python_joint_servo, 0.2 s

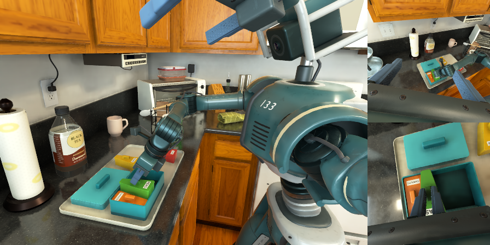R joints 83 7 -90 98 -128 93 95, 479 45 1011, 51 -4 -86, -8 -100 0, 12. L joints 39 98 29 120 -54 75 7, 302 277 1428, 75 -52 -41, -61 -79 -11, 110. Torso joints 453. Base. Camera 265 574 1398, 12 -94 -33, -99 -13 2
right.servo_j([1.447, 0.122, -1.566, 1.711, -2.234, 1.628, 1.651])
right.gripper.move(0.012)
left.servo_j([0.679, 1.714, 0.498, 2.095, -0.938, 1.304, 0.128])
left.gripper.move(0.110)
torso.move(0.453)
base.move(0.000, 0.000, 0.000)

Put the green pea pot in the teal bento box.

right.servo_j([1.439, 0.117, -1.573, 1.706, -2.243, 1.622, 1.654])
right.gripper.move(0.009)
